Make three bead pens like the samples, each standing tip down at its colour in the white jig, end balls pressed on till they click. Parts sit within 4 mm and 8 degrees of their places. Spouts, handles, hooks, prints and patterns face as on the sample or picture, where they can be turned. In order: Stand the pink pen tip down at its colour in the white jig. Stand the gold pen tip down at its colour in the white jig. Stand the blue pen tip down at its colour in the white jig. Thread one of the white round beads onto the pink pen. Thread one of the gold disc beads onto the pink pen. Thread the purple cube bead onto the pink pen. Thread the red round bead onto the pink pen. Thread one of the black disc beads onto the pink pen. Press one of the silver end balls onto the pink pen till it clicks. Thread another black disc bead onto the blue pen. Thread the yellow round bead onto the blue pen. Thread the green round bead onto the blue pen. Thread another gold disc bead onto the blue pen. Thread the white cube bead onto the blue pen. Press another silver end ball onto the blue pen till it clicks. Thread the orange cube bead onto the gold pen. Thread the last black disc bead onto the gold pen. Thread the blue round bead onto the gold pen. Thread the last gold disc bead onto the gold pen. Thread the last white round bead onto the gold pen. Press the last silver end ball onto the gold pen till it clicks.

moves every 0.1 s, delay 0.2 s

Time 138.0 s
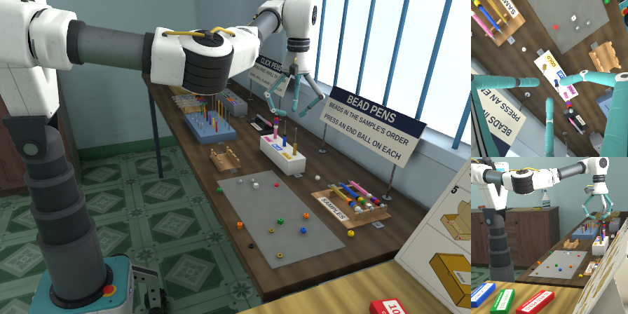C527 R543589478500600500431500573043t500472667i524514668m476514668e483531410

R516524442500517500500
R516524441499517500500
R516524442499517500500
R515524442499517500500
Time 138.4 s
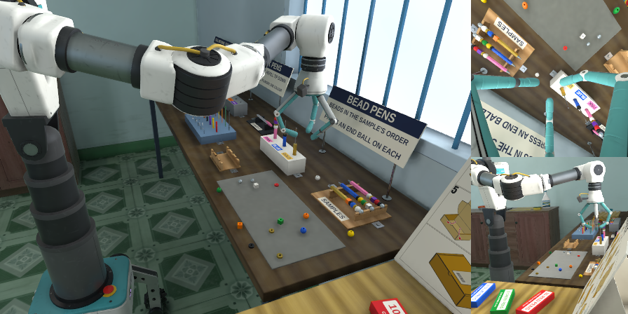C527 R549598457500600501448499585043t500472667i524514668m476514668e483536394

R516524442500517500500
R516524442500517500500
R516524441500517499500
R516524441500517499500e493505477
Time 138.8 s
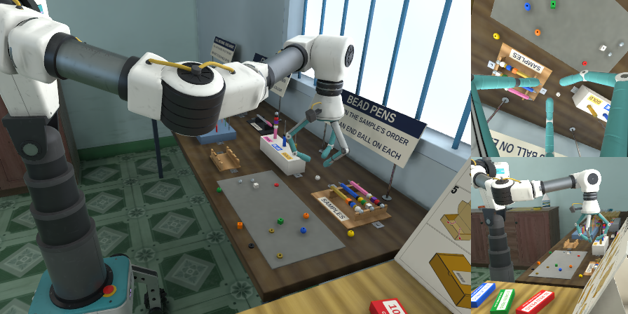C527 R554607436500600500466500594043t500472667i524514668m476514668e480540383

R516524442500517499500e495503482
R516524444500516500500
R514524447499515500500
R511521457499511500500
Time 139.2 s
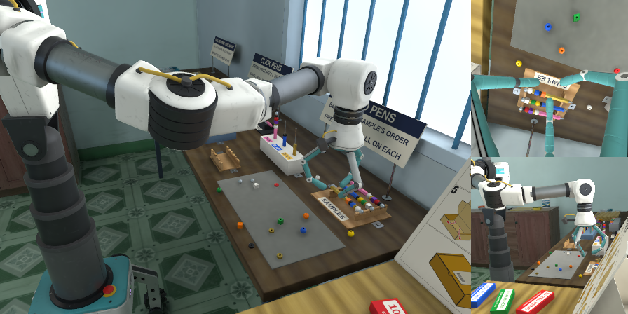C527 R561617413500600501489499599043t500472667i524514668m476514668e477542374

R508518468499508499500
R504514479
R502511487
R501507493
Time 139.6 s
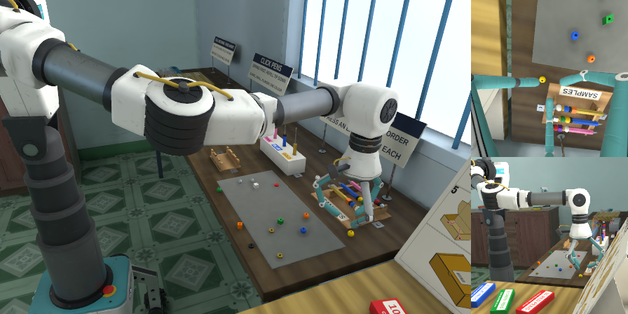C527 R564624400500600500500500600043t500472667i524514668m476514668e476544373

R500504496
hold
hold
hold
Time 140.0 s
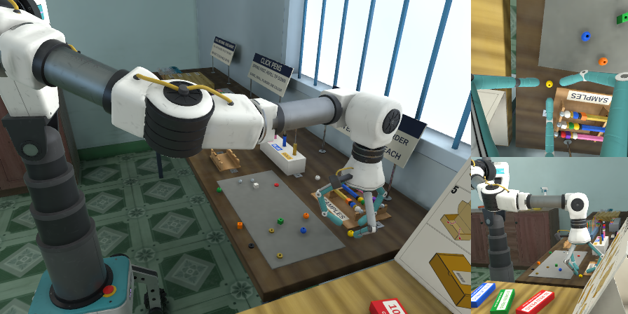C527 R565627398500600500500500600043t500472667i524514668m476514668e476544373

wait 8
R497504501t500505500i495497499m505497499
R497509501
R497513501t500505500i496497500m504497500
R498511500t500505500i496498500m504497500
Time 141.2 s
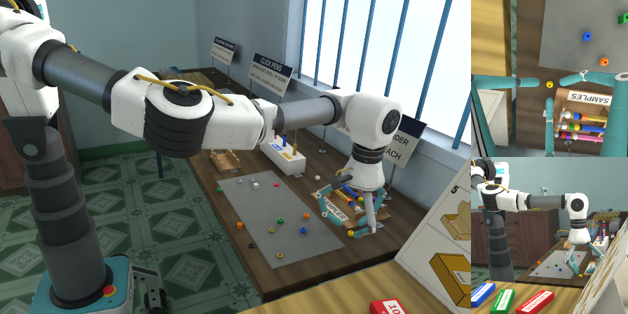C527 R565628397500600500500500600036t500476667i522512667m479512667e475545373

Rt500505500i496498500m504498500
R498502501t500505500i496498500m504498500
Rt500505500i496498500m504498500
Rt500505500i496498500m504498500
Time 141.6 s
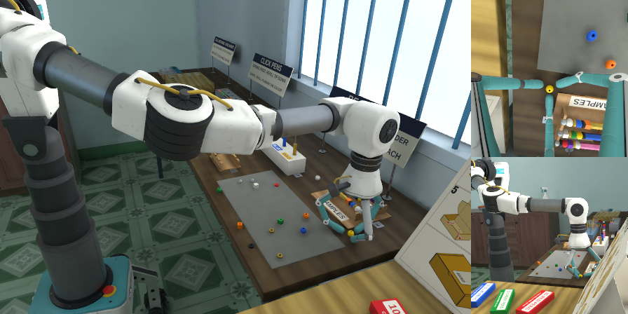C527 R565631397500600500500500600024t500482667i516509667m484509667e475547374

Rt500505500i496498500m504498500
Rt500505500i496498500m504498500
Rt500505500i496497500m504497500
R498497501t500500499i499499499m501499499
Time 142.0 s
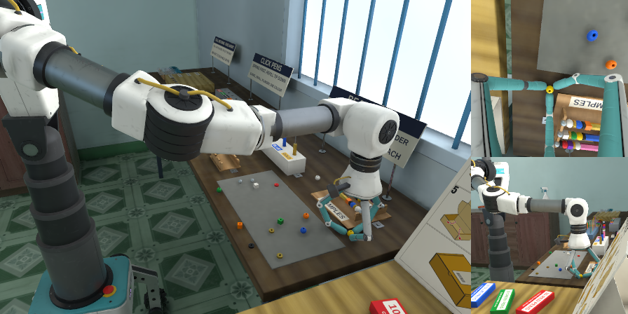C527 R565632397500600500500500600013t500488667i512507667m489507667e475547374

R498491502t500502498i496497497m504497497
R497482504500499500500t500504497i494496496m506496496
R494472516500494500500i495497497m506497497
R490466529500488500500
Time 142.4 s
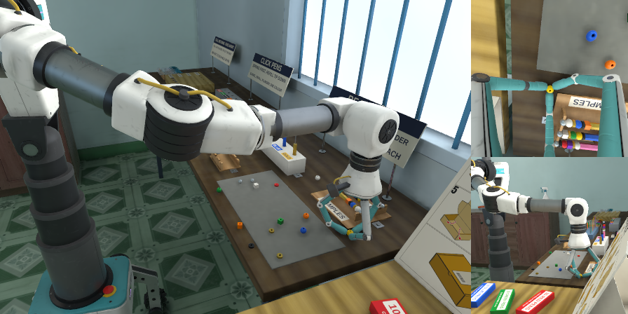C527 R565631398500600500500500600011t500489667i511506667m490506667e475546374

R486464542500482500500
R484465549500479500500m505497497e506489506
R482467553500477500500e507488509
R482467554500477501500
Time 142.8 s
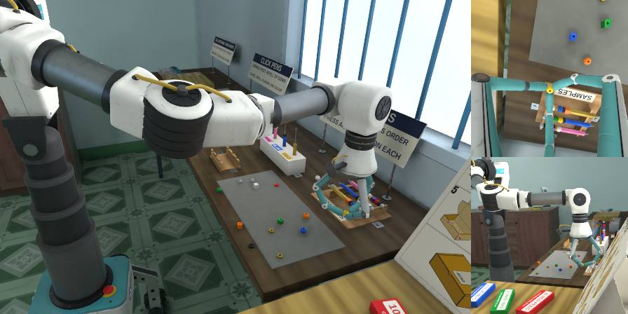C527 R562621406500600500488500599009t500490667i510506667m490506667e476544372

R482467554500477501500
R483467554500477501500
R483468555500477500500
R482468555500477500500
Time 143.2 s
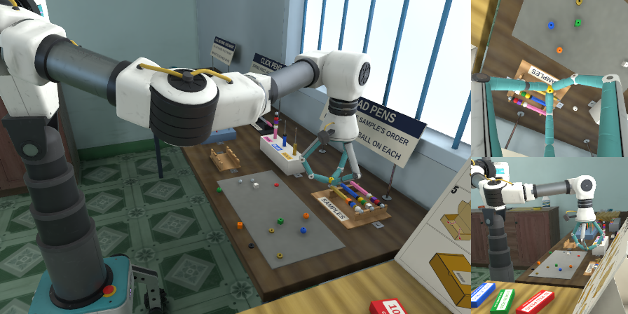C527 R556608427500600500458500591009t500490667i510506667m490506667e479539378

R482468554501477500500
R482469554501477500500
R482473555500481500500
R482479556500485500500
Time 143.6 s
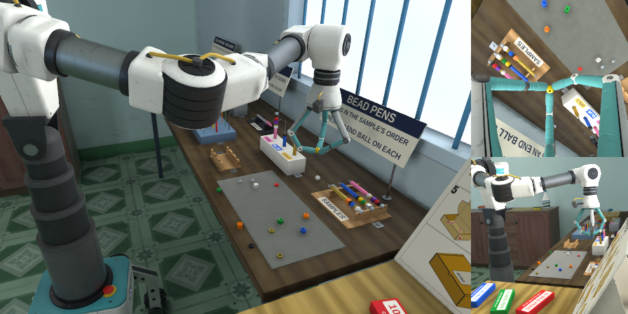C527 R551598446500600500435500576009t500490667i510506667m490506667e482535387

R482487557
R482494556500496500500e502494539
R482498555
R482499554
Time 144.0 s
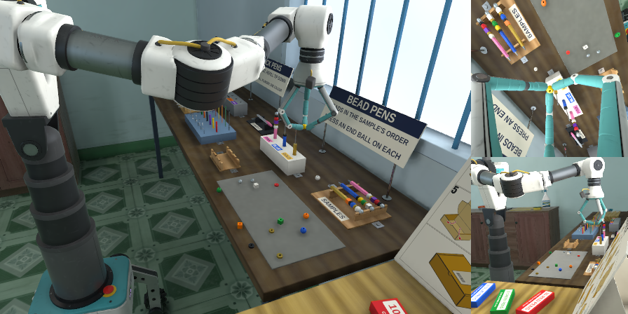C527 R546591463500600500423500564009t500490667i510506667m490506667e483533396

R484500547
R487500540
R490499528
R493499520
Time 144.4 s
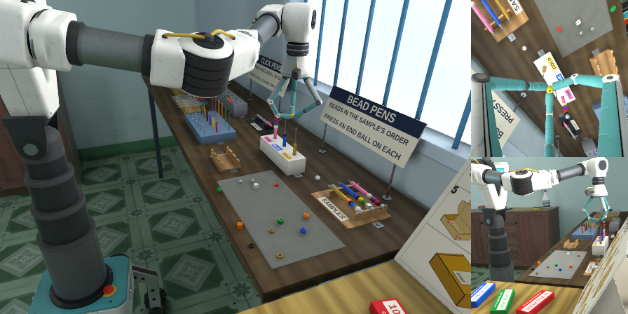C527 R540591483500600500423500563009t500490667i510506667m490506667e483532413

R495499512
R497499508
hold
hold
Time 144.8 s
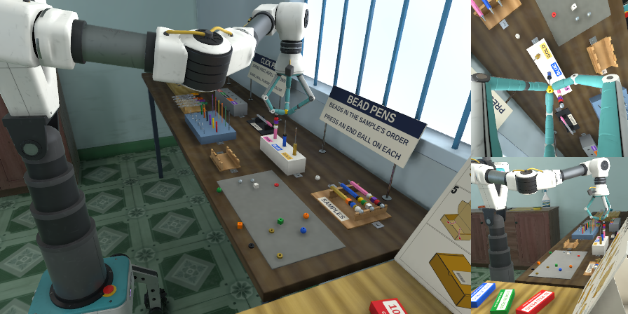C527 R538591490500600500423500564009t500490667i510506667m490506667e483531417

hold
hold
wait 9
R500505501
R500510502
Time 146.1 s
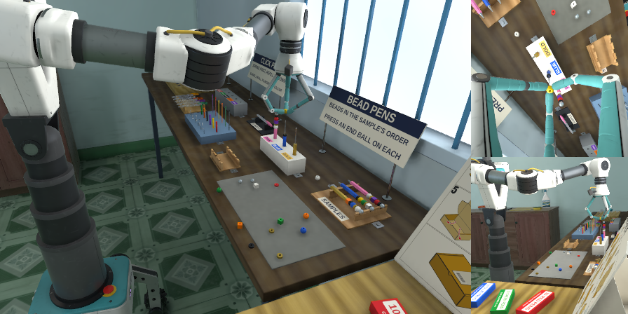C527 R538592491500600500423500564009t500490667i510506667m490506667e482531418

R500515502
R500515502
R499516501
R499517500
